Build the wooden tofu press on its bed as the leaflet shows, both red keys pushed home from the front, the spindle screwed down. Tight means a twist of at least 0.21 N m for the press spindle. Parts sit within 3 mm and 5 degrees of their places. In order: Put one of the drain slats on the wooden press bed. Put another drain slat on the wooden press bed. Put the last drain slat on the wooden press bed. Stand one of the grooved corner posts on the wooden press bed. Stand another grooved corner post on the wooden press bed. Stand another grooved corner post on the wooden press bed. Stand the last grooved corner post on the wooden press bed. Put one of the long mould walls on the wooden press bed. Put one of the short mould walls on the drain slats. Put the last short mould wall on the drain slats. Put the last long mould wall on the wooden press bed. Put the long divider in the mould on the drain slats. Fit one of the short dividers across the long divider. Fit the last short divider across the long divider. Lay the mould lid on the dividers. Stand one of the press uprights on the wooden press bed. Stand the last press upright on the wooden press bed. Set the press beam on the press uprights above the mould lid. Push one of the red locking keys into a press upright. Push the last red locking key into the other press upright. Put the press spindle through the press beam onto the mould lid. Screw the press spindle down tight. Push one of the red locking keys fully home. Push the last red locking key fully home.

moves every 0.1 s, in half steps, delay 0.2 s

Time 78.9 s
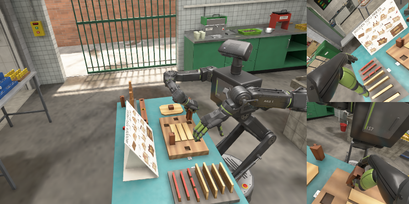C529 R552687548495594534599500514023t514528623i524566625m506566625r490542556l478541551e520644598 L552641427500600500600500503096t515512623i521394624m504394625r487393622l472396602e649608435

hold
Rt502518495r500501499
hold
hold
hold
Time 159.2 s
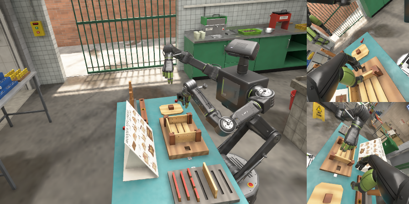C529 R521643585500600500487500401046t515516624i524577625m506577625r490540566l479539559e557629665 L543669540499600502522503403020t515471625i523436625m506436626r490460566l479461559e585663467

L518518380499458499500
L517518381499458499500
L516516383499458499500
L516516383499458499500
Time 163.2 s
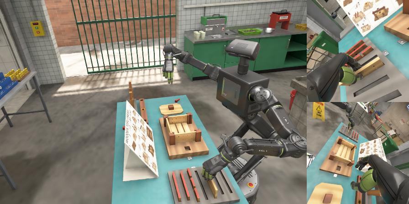C529 R521643585500600500487500401046t515516624i524577625m506577625r490540566l479539559e557629665 L556702421499600500599501513007t515465626i524443626m506443627r490460566l479461559e655666429

Lt502480493i498508497m499509495l501500497
L501492501t502482493r500500497
L500470503t502483494r500500497l501499497
L501444508i499509497
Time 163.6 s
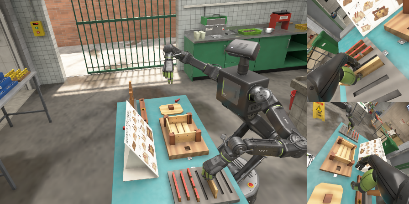C529 R521643585500600500487500401046t515516624i524577625m506577625r490540566l479539559e557629665 L557702421499600500599501513005t515463624i524443625m506443626r490460563l479461557e655666429

L501426535r500500497
L500418564r500500497l500500498
L497418585
L496420598500500497500
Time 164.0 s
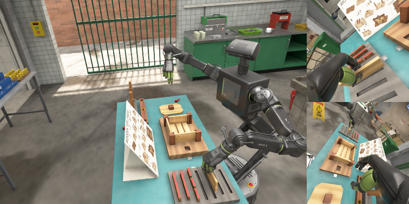C529 R521643584500600500487500401046t515516624i524577625m506577625r490540566l479539559e557629665 L556690426499600500599501513005t515463624i524443625m506443625r490460560l479460554e654664429

L496430604r499499498l500499498
L497440609
L496452616
L497466621r500499499l500499499
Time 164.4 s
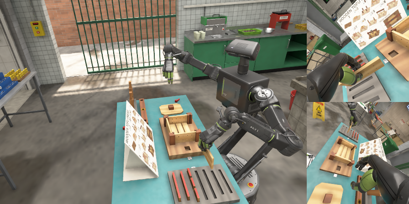C529 R521643585500600500487500401046t515516624i524577625m506577625r490540566l479539559e557629665 L556676444500600499599500514005t515463624i524443625m506443625r490460558l479460552e645662429

L497480623e419494519
L496488625
L496492625r500498499e415480526
L497494623e418452529
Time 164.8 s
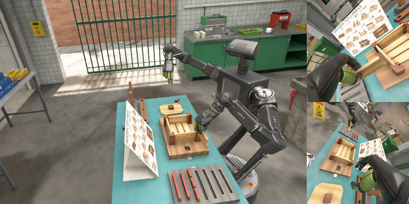C529 R521643585500600500487500401046t515516624i524577625m506577625r490540566l479539559e557629665 L555669473500600499599501514005t515463624i524443625m506443625r490459556l478458551e629662432

L497492623e418436532
L499490625e416420543
L500488618e424416553
L499488609e430426558
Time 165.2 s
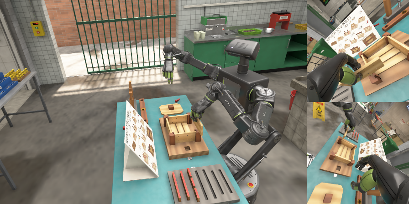C529 R521643585500600500487500401046t515516624i524577625m506577625r490540566l479539559e557629665 L554668500500600499599500514005t515463624i524443625m506443625r490457556l478458551e610653439

L498506587e446452551
L499520558e464482538
L502524528
L503522505
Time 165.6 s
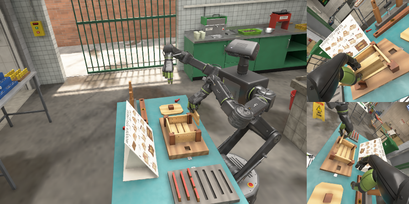C529 R521643585500600500487500401046t515516624i524577625m506577625r490540566l479539559e557629665 L553668522500600499599500514005t515463624i524443625m506443625r490457556l478458551e595637451

L504512498
hold
hold
hold
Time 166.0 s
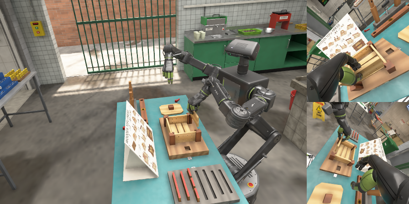C529 R521643585500600500487500401046t515516624i524577625m506577625r490540566l479539559e557629665 L553672524500600499599500514005t515463624i524443625m506443625r490457556l478458551e593639453

hold
hold
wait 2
L504512498503502503500
L505526497504504504500
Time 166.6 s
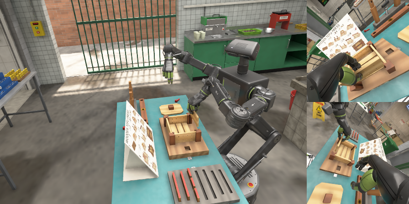C529 R521643585500600500487500401046t515516624i524577625m506577625r490540566l479539559e557629665 L553672524500600499599500514005t515463624i524443625m506443625r490457556l478458551e593639453

L505526497504502504500
L504518498
L504512498
L503508500
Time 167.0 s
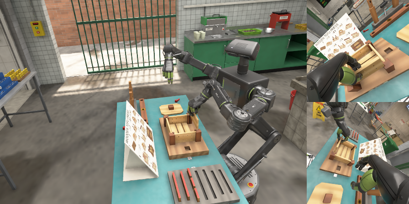C529 R521643585500600500487500401046t515516624i524577625m506577625r490540566l479539559e557629665 L553677524498600502599502512005t515463624i524443625m506443625r490457556l478458551e594643451

hold
hold
hold
hold
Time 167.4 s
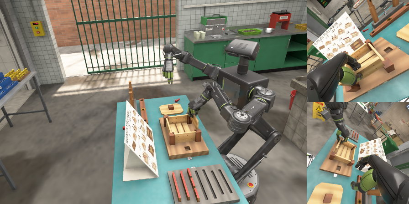C529 R521643585500600500487500401046t515516624i524577625m506577625r490540566l479539559e557629665 L553679524497600502599502512005t515463624i524443625m506443625r490457556l478458551e594644451

hold
L504498496
Li498510496m500508496
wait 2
L503518500
L503538500
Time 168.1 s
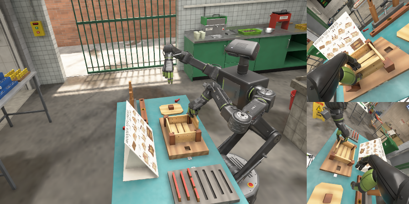C529 R521643585500600500487500401046t515516624i524577625m506577625r490540566l479539559e557629665 L553679523497600502599502512005t515463624i524443625m506443625r490457556l478458551e595644451

L504548498
L504550498
L503546500
L503540500e503518500
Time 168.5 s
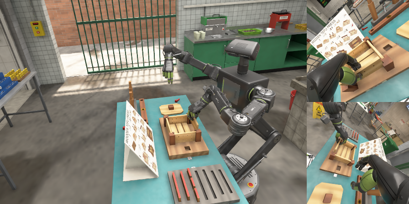C529 R521643585500600500487500401046t515516624i524577625m506577625r490540566l479539559e557629665 L553686523498600502599502512005t515463624i524444625m506443625r490457556l478458551e595649450

L503528500
L503516497t501487496i498507498m500506498
Lt500496499i499502499m500502499
Lt500501500i500499500m500499500
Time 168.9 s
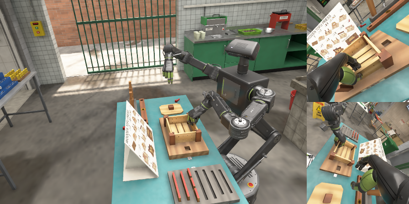C529 R521643585500600500487500401046t515516624i524577625m506577625r490540566l479539559e557629665 L553695523497600502599502512005t515463624i524444625m506443625r490457556l478458551e596653450

Lt500503500i500497500m500497500
Lt500505500i500495500m500495500
L503500500t500506500i500493500m500493500r500502504l500501503
Lt500504500i500496500m500495500r500501504
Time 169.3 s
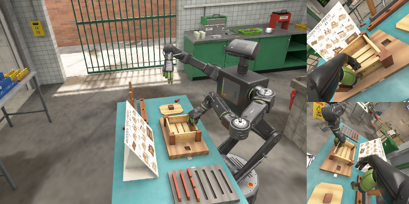C529 R521643585500600500487500401046t515516624i524577625m506577625r490540566l479539559e557629665 L553696523497600502599502512009t515465625i524441625m507442626r490457556l478458551e596654450

Lm500498500r500502507l501502506
Lr500500504l500501503
Lr500500504
Lr500500502l500500502
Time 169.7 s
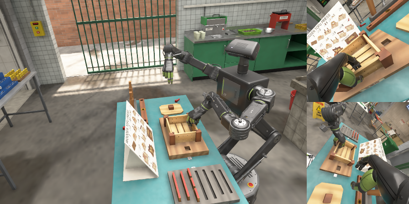C529 R521643585500600500487500401046t515516624i524577625m506577625r490540566l479539559e557629665 L553696523497600502599502512020t515470625i524436625m507436626r490459560l478460554e596654450

Lr500500502
hold
L501494499r500501501l500500502
L503472497r500501501
L502448491r500501501
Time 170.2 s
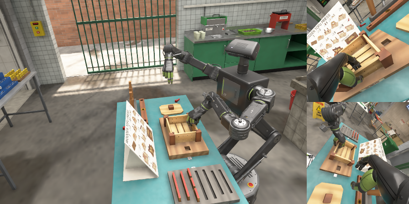C529 R521643585500600500487500401046t515516624i524577625m506577625r490540566l479539559e557629665 L553696523497600502599502512020t515470625i524436625m507436626r490459565l478460558e596654450

L496442462l501500501
L490450427499500501500
L485464396
L484474382
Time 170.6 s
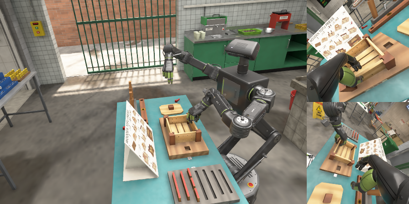C529 R521643585500600500487500401046t515516624i524577625m506577625r490540566l479539559e557629665 L553688520497600502599502512020t515470625i524436625m507436626r490460566l478461559e598649448

L481482376e596492446
L481486376
L483490378499500501500
L483494378
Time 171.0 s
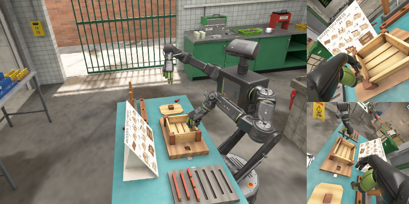C529 R521643585500600500487500401046t515516624i524577625m506577625r490540566l479539559e557629665 L550682499497600502599503512020t515470625i524436625m507436626r490460566l479461560e617647435

L481496376499498501500
L483502378
L481510379
L483516378497500500500
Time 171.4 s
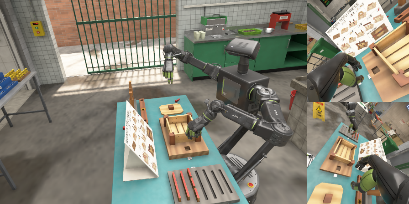C529 R521643585500600500487500401046t515516624i524577625m506577625r490540566l479539559e558629665 L545680473497600501599503512020t515470625i524436625m507436626r490460566l479461560e633647429

L483526381
L483534383497500503500
L484542392
L485546399
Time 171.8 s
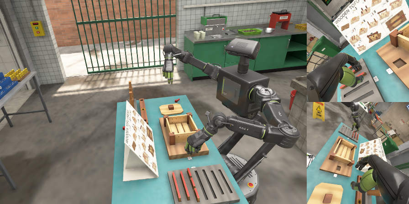C529 R521643585500600500487500401046t515516624i524577625m506577625r490540566l479539559e558628665 L541683446497600501599503513020t515470625i524436625m507436626r490460566l479461560e639649428

L488546420e487512502
L492544445e490508502
L497532473
L499522492499498501500
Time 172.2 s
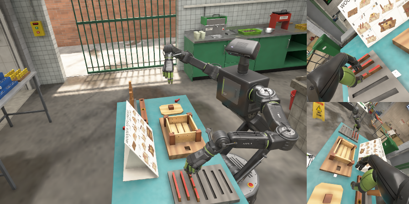C529 R521643584500600500487500401046t515516624i524577625m506577625r490540566l479539559e558629665 L537694422496600501599504512020t515470625i524436625m507436626r490460566l479461560e638652428

L500512500
hold
hold
hold
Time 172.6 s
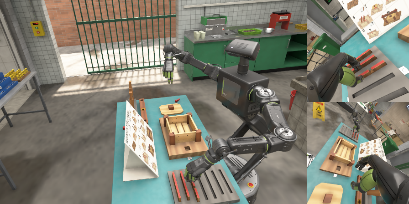C529 R521643585500600500487500401046t515516624i524577625m506577625r490540566l479539559e557629665 L536700418496600500599504513020t515470625i524436625m507436626r490460566l479461560e637654429

hold
hold
L500496503
hold
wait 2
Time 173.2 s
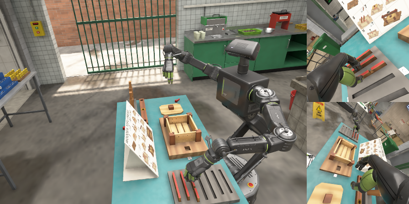C529 R521643585500600500487500401046t515516624i524577625m506577625r490540566l479539559e557629665 L536700418496600500599504513020t515470625i524436625m507436626r490460566l479461560e637654429

L503522503
L504544504499502499500t500494500i500505500m500506500
L504544501
L503530500500500500500t500494500i500506500m500506500
L501514501t500495500i500506500m500506500
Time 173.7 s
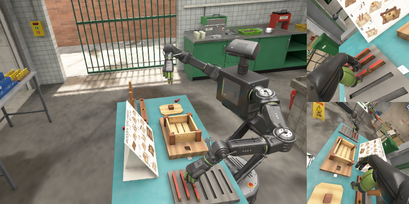C529 R521643585500600500487500401046t515516624i524577625m506577625r490540566l479539559e557629665 L536705418496600500599504513018t515470625i524437625m507437626r490460566l479461560e637655429

Lt500495500i500506500m500506500
L501498501t500496498i499502499m499502498
Lt501489496i498504498m499504497r500500498l500500498
Lt502482493i498506497m499507496r500500497
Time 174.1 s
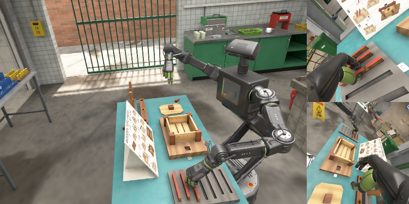C529 R521643585500600500487500401046t515516624i524577625m506577625r490540566l479539559e557629665 L536709418496600500599504513007t515465625i525443626m507443627r490460566l479461560e636657429

Lt502482493i498508497m499508496l501500497
L501492501m499509496r500500497
L503470503i498509497r500500497l501500498
L501446508m500509496l500500498
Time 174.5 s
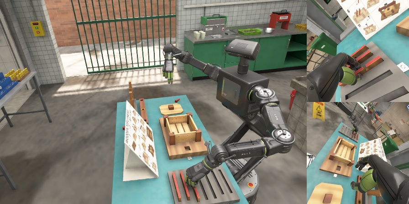C529 R521643585500600500487500401046t515516624i524577625m506577625r490540566l479539559e557629665 L536709418496600500599504513005t515463624i524443626m506443626r490460563l479461558e636657429

L499426534r500500497l500500498
L500420564
L499418585500500497500t502483494r500499497l500499498
L497420597e483470501
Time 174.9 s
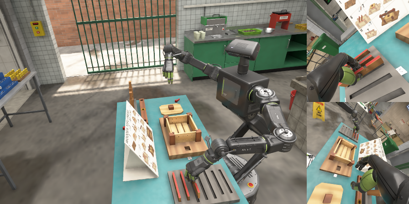C529 R521643584500600500487500401046t515516624i524577625m506577625r490540566l479539559e557629665 L536699421496600500599504513005t515463624i523443626m506443625r490460560l479460555e637654429

L495428605e476468503
L497440609r499499498l500499498
L498452616501498499500
L497466621
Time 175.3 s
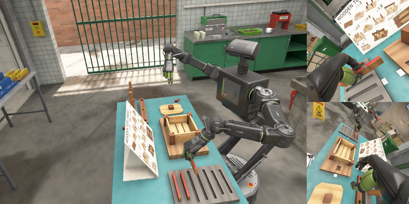C529 R521643585500600500487500401046t515516624i524577625m506577625r490540566l479539559e557629665 L535683441497600499599503513005t515463624i523443626m506443625r491459558l479459553e634648429

L496478622r500498499
L496490625
L496494625501500499500e430484531
L497496623
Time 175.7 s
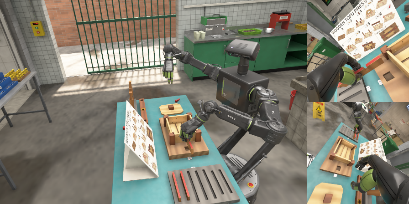C529 R521643585500600500487500401046t515516624i524577625m506577625r490540566l479539559e557629665 L534676467498600500599503514005t515463624i523443626m506443625r490458556l478459551e624645432

L498494626500500497500
L497494623
L497490621
L498494611
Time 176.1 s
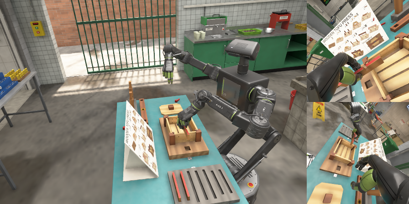C529 R521643585500600500487500401046t515516624i524577625m506577625r490540566l479539559e557629665 L533675494499600500599501514005t515463624i523443626m506443625r490457556l478459551e608642440

L501508586e447492554
L502524558
L502526528
L502522507503500500500
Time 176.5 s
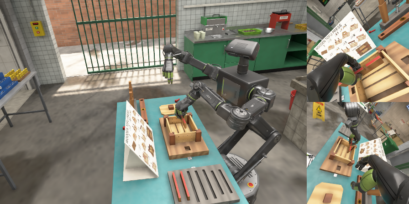C529 R521643585500600500487500401046t515516624i524577625m506577625r490540566l479539559e557629665 L533675517499600499599501514005t515463624i523443626m506443625r490457556l478459551e592640453

L503512497
Lt501484494
hold
hold
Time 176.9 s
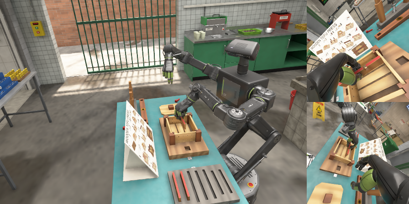C529 R521643585500600500487500401046t515516624i524577625m506577625r490540566l479539559e557629665 L532680521500600500599500514005t515463624i523443626m506443625r490457556l478459551e591643455

hold
hold
L503498497
hold
L503498497
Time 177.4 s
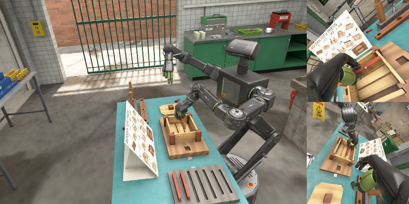C529 R521643585500600500487500401046t515516624i524577625m506577625r490540566l479539559e557629665 L532680521500600501599500514005t515463624i523443626m506443625r490457556l478459551e591643455

hold
hold
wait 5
L506512500499500504500
L507526501499500510500
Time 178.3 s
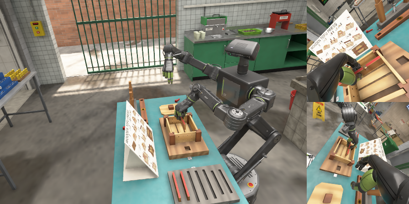C529 R521643585500600500487500401046t515516624i524577625m506577625r490540566l479539559e557629665 L532680521500600501599500514005t515463624i523443626m506443625r490457556l478459551e591643455

L507526501
L506520500499500504500
L503512500
L503508500
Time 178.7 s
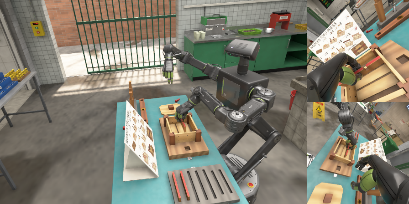C529 R521643585500600500487500401046t515516624i524577625m506577625r490540566l479539559e557629665 L533685521495600500599505514005t515463624i523443626m506443625r490457556l478459551e591646454

hold
hold
hold
hold
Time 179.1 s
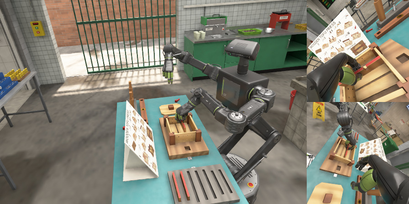C529 R521643585500600500487500401046t515516624i524577625m506577625r490540566l479539559e557629665 L533687521494600499599506514005t515463624i523443626m506443625r490457556l478459551e591647454

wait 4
L503520500501502501500
L503544500
L503554497501502501500
L501548499501502501500e505524497
L503536500
